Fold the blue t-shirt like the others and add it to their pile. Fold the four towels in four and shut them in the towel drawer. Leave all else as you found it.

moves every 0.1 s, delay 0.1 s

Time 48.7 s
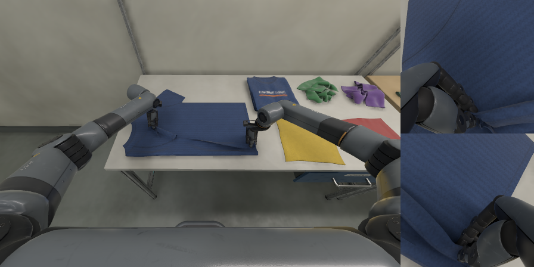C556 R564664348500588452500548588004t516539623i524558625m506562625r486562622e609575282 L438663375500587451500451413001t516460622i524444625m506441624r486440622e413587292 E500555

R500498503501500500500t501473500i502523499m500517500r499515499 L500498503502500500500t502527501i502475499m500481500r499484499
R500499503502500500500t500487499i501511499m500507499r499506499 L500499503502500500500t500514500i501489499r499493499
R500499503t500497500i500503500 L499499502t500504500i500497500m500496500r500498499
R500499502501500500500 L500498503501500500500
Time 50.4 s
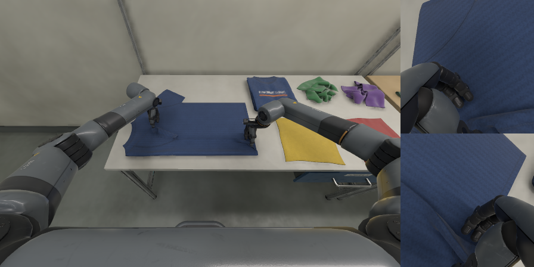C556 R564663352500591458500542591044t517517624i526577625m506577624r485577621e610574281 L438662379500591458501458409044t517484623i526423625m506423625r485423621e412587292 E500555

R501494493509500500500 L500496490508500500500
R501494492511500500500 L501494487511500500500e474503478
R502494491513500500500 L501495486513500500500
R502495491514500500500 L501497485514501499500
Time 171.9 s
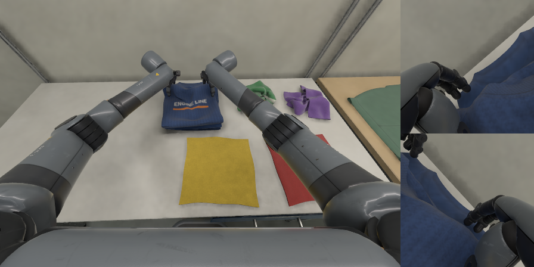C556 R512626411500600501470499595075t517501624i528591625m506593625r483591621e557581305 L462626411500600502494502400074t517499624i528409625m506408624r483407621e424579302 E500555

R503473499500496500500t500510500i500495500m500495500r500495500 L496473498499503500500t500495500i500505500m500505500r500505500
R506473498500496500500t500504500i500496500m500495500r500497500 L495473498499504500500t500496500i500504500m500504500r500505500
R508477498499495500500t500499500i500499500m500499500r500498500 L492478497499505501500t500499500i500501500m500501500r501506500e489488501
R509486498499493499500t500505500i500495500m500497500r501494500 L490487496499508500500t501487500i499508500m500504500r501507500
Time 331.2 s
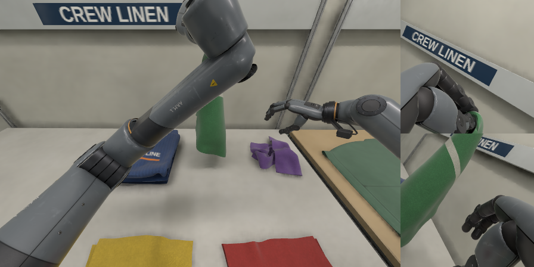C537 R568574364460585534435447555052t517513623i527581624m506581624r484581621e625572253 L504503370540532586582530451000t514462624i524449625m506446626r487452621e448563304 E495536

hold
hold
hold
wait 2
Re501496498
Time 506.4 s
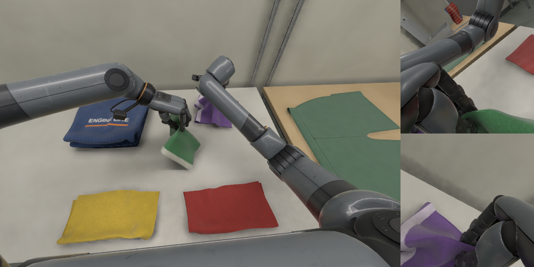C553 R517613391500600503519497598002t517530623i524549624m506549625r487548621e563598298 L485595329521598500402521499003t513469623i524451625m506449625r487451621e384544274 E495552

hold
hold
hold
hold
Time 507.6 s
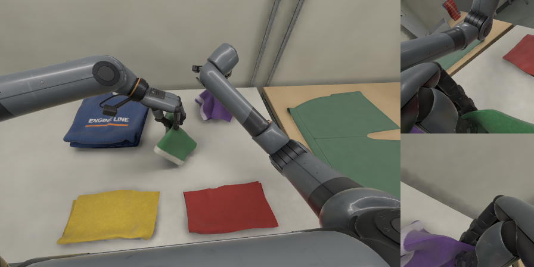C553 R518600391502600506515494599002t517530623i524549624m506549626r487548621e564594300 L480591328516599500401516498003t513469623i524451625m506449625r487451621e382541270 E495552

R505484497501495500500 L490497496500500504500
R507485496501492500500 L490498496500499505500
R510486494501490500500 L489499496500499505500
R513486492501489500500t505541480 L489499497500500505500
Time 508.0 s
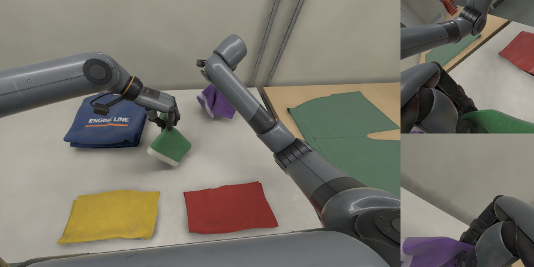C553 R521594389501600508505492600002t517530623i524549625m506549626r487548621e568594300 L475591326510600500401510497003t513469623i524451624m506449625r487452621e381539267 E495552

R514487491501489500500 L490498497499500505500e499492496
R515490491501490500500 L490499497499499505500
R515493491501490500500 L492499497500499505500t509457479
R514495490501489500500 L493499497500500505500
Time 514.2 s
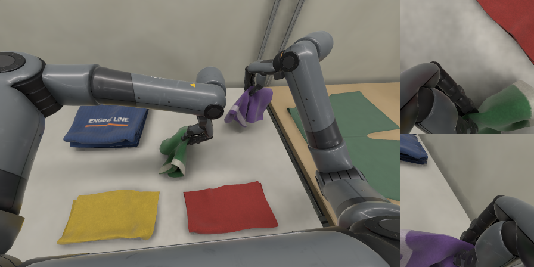C553 R545587369494599508438490578001t519531623i524550625m506548625r487548621e592598284 L492609324428569495431428496002t513471624i523453624m506451624r487452621e426540305 E495552

L513507501
L513507501
R500500499 L513507500500501499500
L513507501
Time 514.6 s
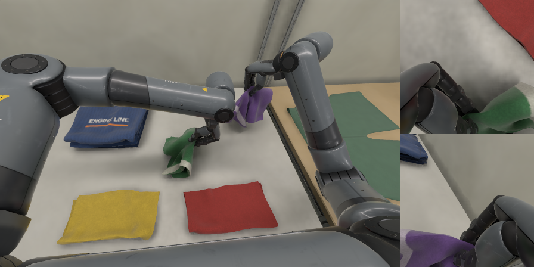C553 R545588369494599508438490578001t519531623i524550625m506548625r487548621e592598284 L498612325428569495431428496002t513471624i523453624m506451624r487452621e432541306 E495552

L513507501500500498500
L513507500
L512507500501500499500
L510506501
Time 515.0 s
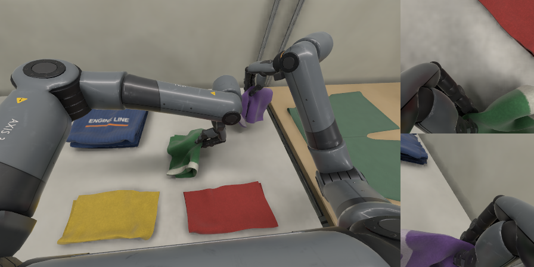C553 R545588369494599508438490578001t519531623i524550625m506548625r487548621e592598284 L504615325430571495429429496002t513471624i523453624m506451624r487452621e436544307 E495552

L508505501500500499500
L506504500
hold
hold
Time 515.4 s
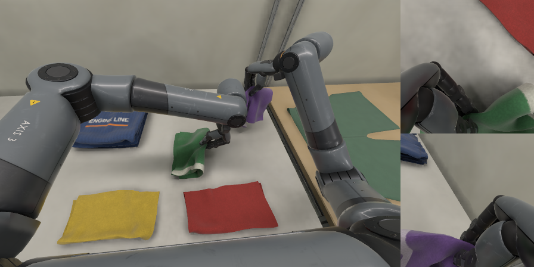C553 R545588369494599508438490578001t519531623i524550625m506548625r487548621e592598284 L507618325430572495428430496002t513471624i523453624m506451624r487452621e438545308 E495552

hold
hold
L502501500500500499500
L503503500500500498500
L504504500500500497500
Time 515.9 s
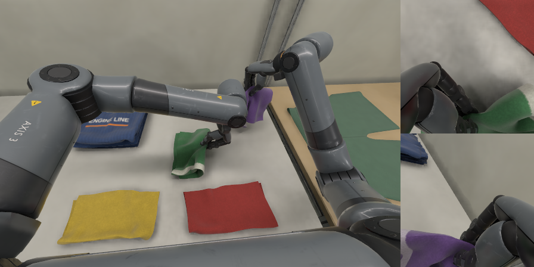C553 R545588369494599508438490578001t519531623i524550625m506548625r487548621e592598284 L508618326432573495427431496002t513471624i523453624m506451624r487452621e438546308 E495552

L506505500501500497500
L507506500501501496500
L507507500500501495500
L507508500500500494500
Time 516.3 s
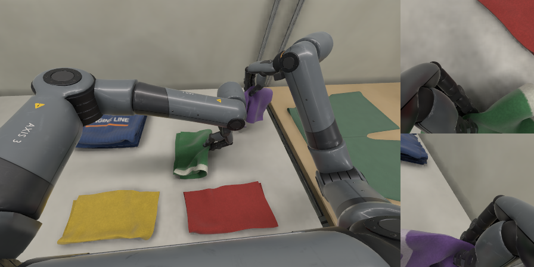C553 R545588369494599508438490578001t519531623i524550625m506548625r487548621e592598284 L511621326436577496423436496002t513470624i524453624m506451624r487452621e438548308 E495552

L507508500501500493500
L507507500501500492500
L506507500501500492500
L505506500500500492500e493505499
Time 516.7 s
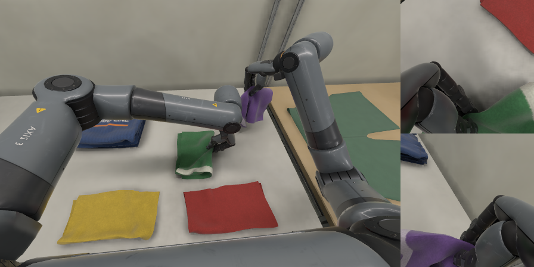C553 R545588369494599508438490578001t519531623i524550625m506548625r487548621e592598284 L515625326445584497417445495002t513470623i524452624m506450625r487452621e435551307 E495552

L504506500500500493500e493502499
L503505500500500494500e494503499
L502503500501500496500e495503499
Le496502499
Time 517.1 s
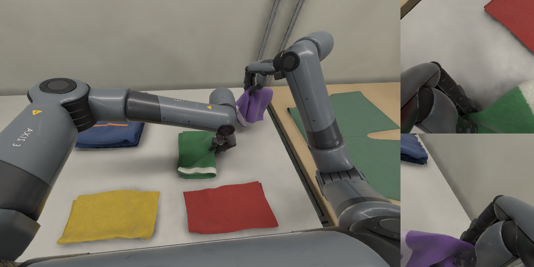C553 R545587369494599508438490578001t519531623i524550625m506548625r487548621e592598284 L516627326453588497412453495002t513470623i524452624m506450625r487452621e432552307 E495552

L500501499500500499500
hold
hold
hold
Lt509459481i498521489m500512493r500499500
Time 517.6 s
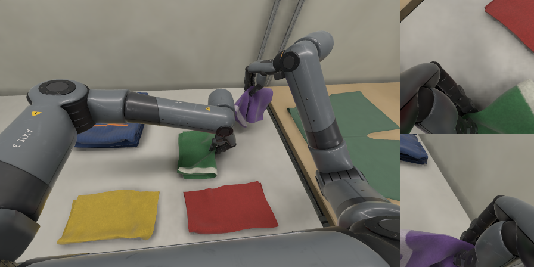C553 R545587369494599508438490578001t519531623i524550625m506548625r487548621e592598284 L516627326453588497412453495002t513470623i524452624m506450625r487452621e432552306 E495552

Lt506477492i500503498m500498498r499491501
Lt504502500i502482501m500480501r498479502
Lt504515501i502476501m500477501r498478500
Lt504518501i502474499m500481499
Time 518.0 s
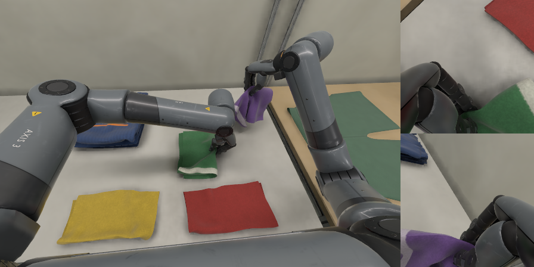C553 R545587369494599508438490578001t519531623i524550625m506548625r487548621e592598284 L516627326453588497412453495012t515468623i524442625m506438625r486438623e432552306 E495552

Lt501515500m500488499r499491499
Lt500505499i501494499m500495499r499493499
Lt499500500
Li500502500
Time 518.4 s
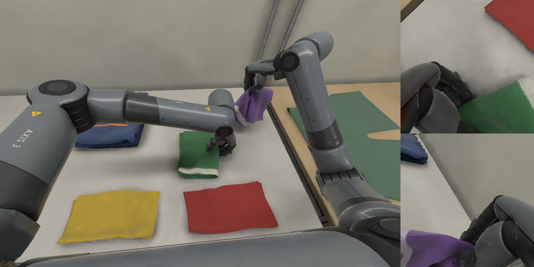C553 R545587369494599508438490578001t519531623i524550625m506548625r487548621e592598284 L516627326453588497412453495046t517485623i526422624m506423625r485424621e432552307 E495552

Lt500499500
hold
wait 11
Le503494501
L500499500e505482502
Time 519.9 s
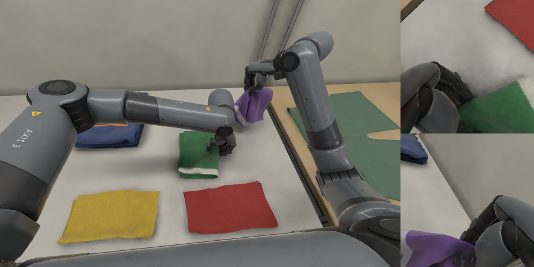C553 R545587369494599508438490578001t519531623i524550625m506548625r487548621e592598284 L516627326453588497412453495044t517484623i526423624m506423625r485423621e432551307 E495552

Re500502501 Le507474502
L500499501e509473501
L501499501e510473500
R501499500 L508499501e514486501
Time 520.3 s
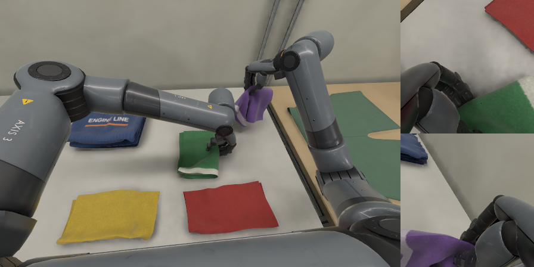C553 R545587369494599508438490578001t519531623i524550625m506548625r487548621e592598284 L517627326453588497412453495044t517484623i526423624m506423625r485423621e436540307 E495552

R502497500500499500500 L515498501e515496501
R504495500500498500500 L518495501500500499500
R506493499500497500500 L516490502500499497500
R508490498500496500500 L511476501501498492500
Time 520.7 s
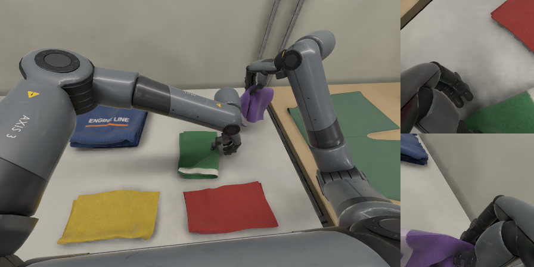C553 R547586369494599508437490577001t519531623i524550625m506548625r487548621e592597284 L523625326454589497411454495044t517484623i526423624m506423625r485423621e441539307 E495552

R509488497500495500500 L505463500501497489500
R508488497500495500500 L499463499501496488500
R508490497500495500500t503540480 L496470499502495488500
R507492498500496500500 L490476501503492488500
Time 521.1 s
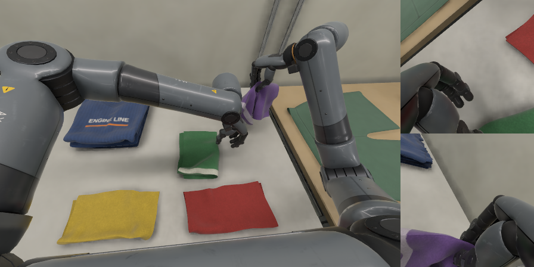C553 R551581368493599508432490572001t520531623i524550625m506548625r487548621e594594286 L525612327469595497406469489044t517484623i526423624m506423625r485423621e430535306 E495552

R506493499500497500500 L483480501503491489500e464490488
R506494498500497500500 L476483500503491490500
R505494497500496500500 L471484500503490490500
R505494498500497500500 L466486501503490489500
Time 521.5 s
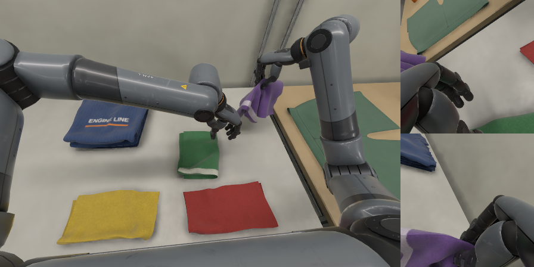C553 R554579367492599507428489569001t520531623i524550625m506548625r487548621e595593286 L517603327485599499404486475044t517484623i526423624m506423625r485423621e413531298 E495552

R505494498500497500500 L463487502503490490500
R504495498500497499500 L461489502503490490500
R504496498500497500500 L461491501503490490500
R504496499500497500500 L462492501503490490500
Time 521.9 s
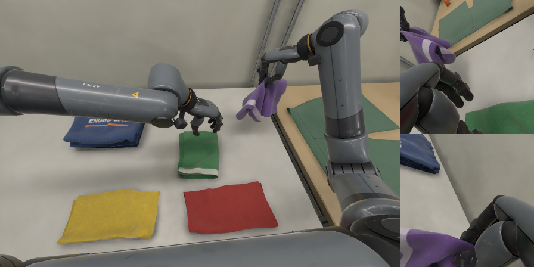C553 R556576366492599507425490565001t520531623i524550625m506548625r487548621e596592287 L501597328502600504408503460044t517484623i526423624m506423625r485423621e393533283 E495552

R504496499500496500500 L464494502503491490500
R504497499 L466496502504490491500
R503498499500497500500 L470497502505489493500e480498464
R502498498 L476498502504491495500e488491472
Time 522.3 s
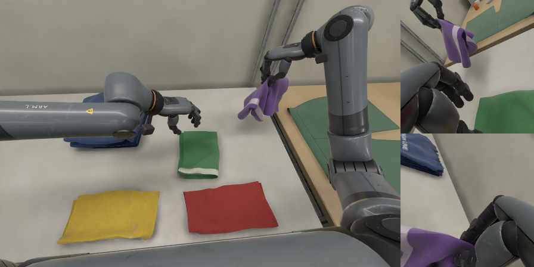C553 R557575366492599507422489562001t520531623i524550625m506548625r487548621e596591287 L486595330515598511417518447044t517484623i526423624m506423625r485423621e381534266 E495552

R503497499500498500500 L482498502504492496500e495485480
R503498500 L485498502504492497500e499477484
R503498500500498500500 L482499501504492496500e498483481
R503498499 L476499501505490495500e492499474
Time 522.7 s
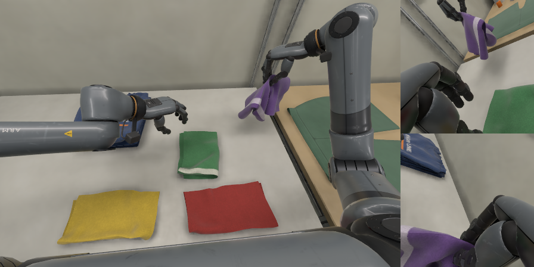C553 R558574366491599507420489560001t520531623i524550625m506548625r487548621e597590288 L478594331519596520426527438044t517484623i526423624m506423625r485423621e379526257 E495552

R502497498500498499500 L472499501506489495500e489510470
R501497498500497499500e507494498 L472499502506488495500e490513470
R502498499500497500500e510492497 L473499503506488495500e492511472
R504499500500497500500e509493497 L473500503507488495500
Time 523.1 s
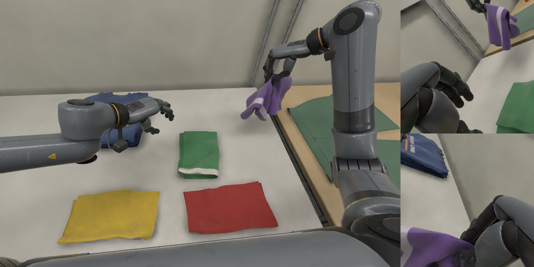C553 R560573365492599506418490557001t520531623i524550625m506548625r487548621e600588287 L467593332522592532440538429044t517484623i526423624m506423625r485423621e375531244 E495552

R503499500e506495498 L474500503507488495500
R502498499500498500500 L474501503506488495500
R501498499500497500500 L474500503506489495500
L477500503506490495500
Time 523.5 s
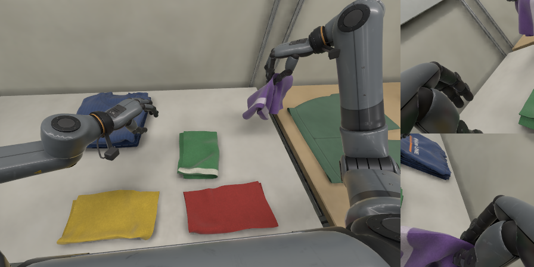C553 R561573365492599506416490554001t520531623i524550625m506548625r487548621e601586287 L455593334522587545458550424044t517484623i526423624m506423625r485423621e374531235 E495552

R501500500500498500500 L483500503505492496500
L488500502503494497500
R501499500 L492500501501496498500
hold
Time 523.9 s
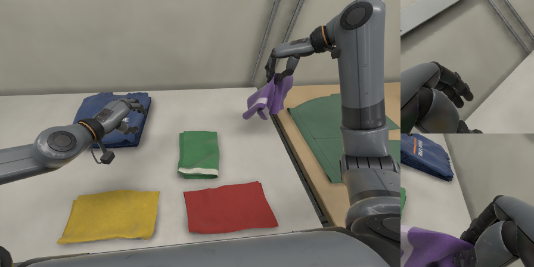C553 R561573365491599506415490552001t520531623i524550625m506548625r487548621e601586287 L448592335521582553469557424044t517484623i526423624m506423625r485423621e375530232 E495552

L499500500500500500500
R500500499
hold
hold
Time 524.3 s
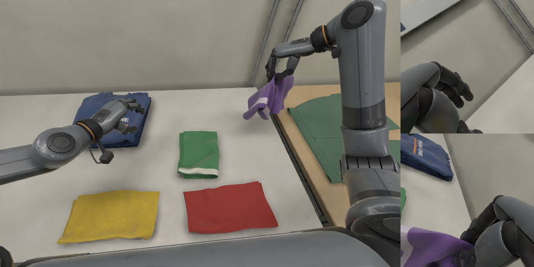C553 R561573365492599506415490552001t520531623i524550625m506548625r487548621e601586287 L447592336521582553470557424044t517484623i526423624m506423625r485423621e375530232 E495552

B498500500
L500500499 B492500500
B482500499
B471500499
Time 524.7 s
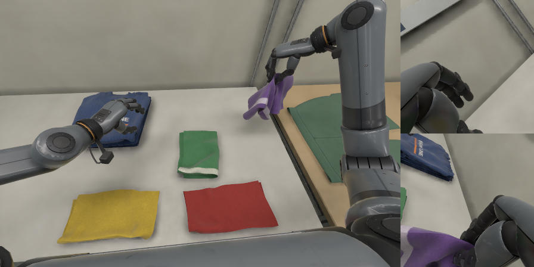C553 R561573365492599506415490552001t520531623i524550625m506548625r487548621e601586284 L447593335521582553470557423044t517484623i526423624m506423625r485423621e375530230 E495552

B462500499
B454500498
B446500498
B441500497
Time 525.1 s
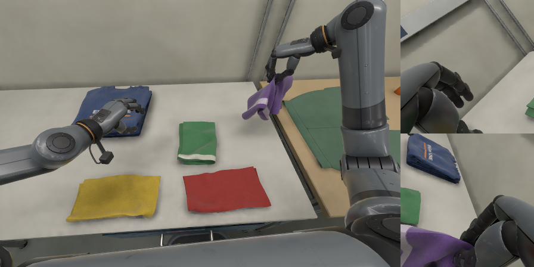C553 R561573365492599506415490552001t520531623i524550625m506548625r487548621e601586283 L447592335521582553470557424044t517484623i526423624m506423625r485423621e375530229 E495552

B437500497
B433500497
B433500497
B433500497
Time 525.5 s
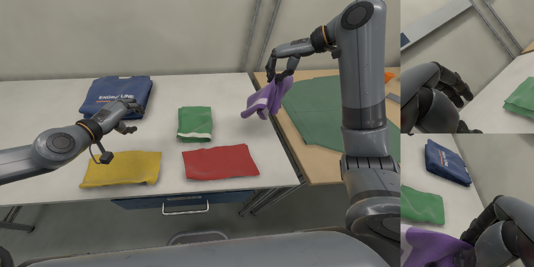C553 R561573365491599506415490552001t520531623i524550625m506548625r487548621e601586283 L447592335521582553470557424044t517484623i526423624m506423625r485423621e375530229 E495552

B435500497
B438500497
B444500498
R500500501 B451500498
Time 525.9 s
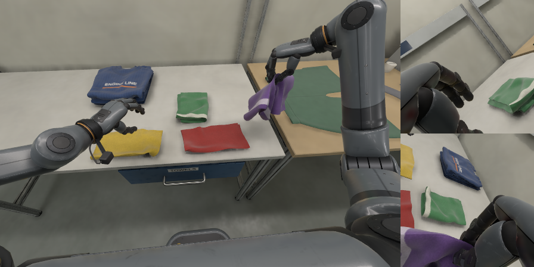C553 R561572365491599506415490552001t520531623i524550625m506548625r487548621e601586285 L447592336521582553470557424044t517484623i526423624m506423625r485423621e375530230 E495552

B459500499
B468500499
B478500499
B487500499
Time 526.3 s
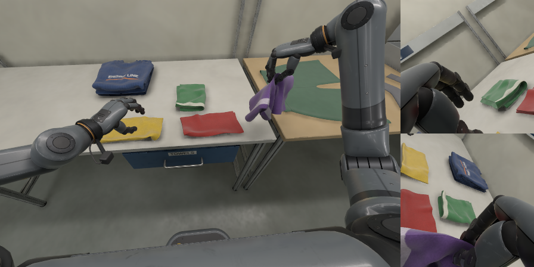C553 R561572365491599506415489552001t520531623i524550625m506548625r487548621e601586287 L447592336521582553470557424044t517484623i526423624m506423625r485423621e375530232 E495552

hold
hold
hold
hold
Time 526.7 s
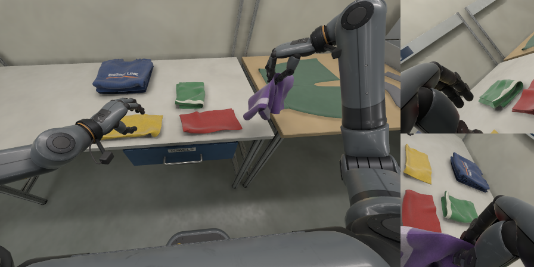C553 R561573365491599506415490552001t520531623i524550625m506548625r487548621e601586287 L447592335521582553470557424044t517484623i526423624m506423625r485423621e375530232 E495552

hold
hold
hold
hold
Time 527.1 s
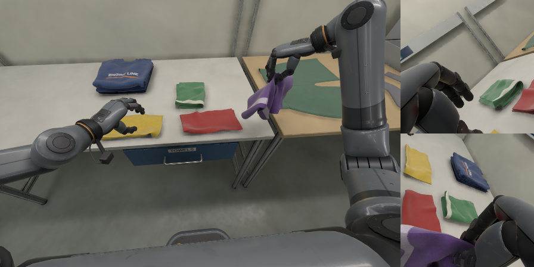C553 R561572365491599506415490552001t520531623i524550625m506548625r487548621e601586287 L447592335521582553470557424044t517484623i526423624m506423625r485423621e375530232 E495552

hold
hold
hold
hold
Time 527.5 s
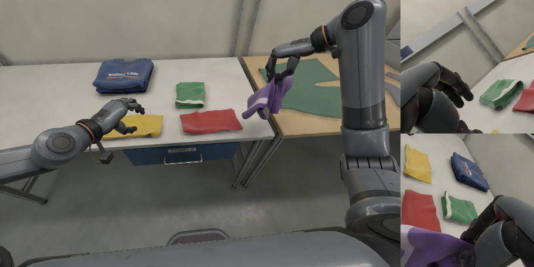C553 R561573365491599506415490552001t520531623i524550625m506548625r487548621e601586287 L447592335521582553470557424044t517484623i526423624m506423625r485423621e375530232 E495552

hold
hold
hold
hold
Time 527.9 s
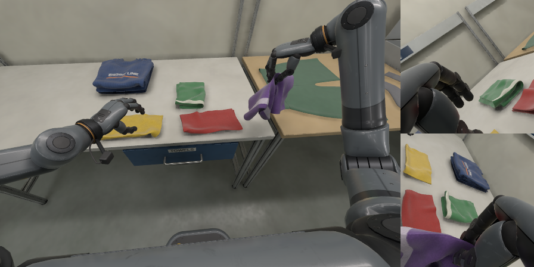C553 R561573365492599506415490552001t520531623i524550625m506548625r487548621e601586287 L447592335521582553470557424044t517484623i526423624m506423625r485423621e375530232 E495552

hold
hold
hold
hold
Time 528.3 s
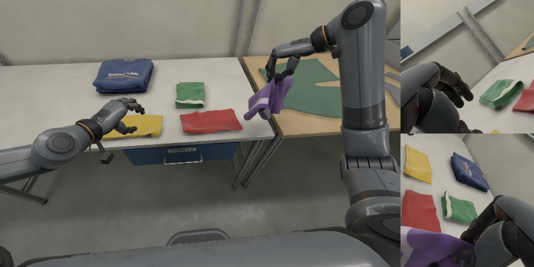C553 R561573365491599506415490552001t520531623i524550625m506548625r487548621e601586287 L447592335521582553470557424044t517484623i526423624m506423625r485423621e375530232 E495552

hold
hold
hold
hold
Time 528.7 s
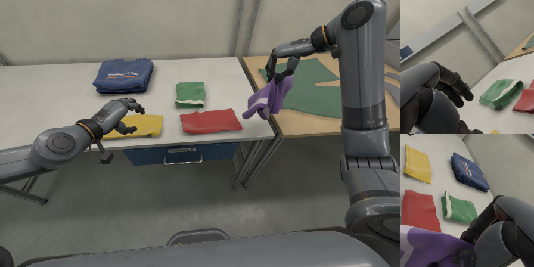C553 R561573365491599506415490552001t520531623i524550625m506548625r487548621e601586287 L447592335521582553470557424044t517484623i526423624m506423625r485423621e375530232 E495552

hold
hold
hold
hold
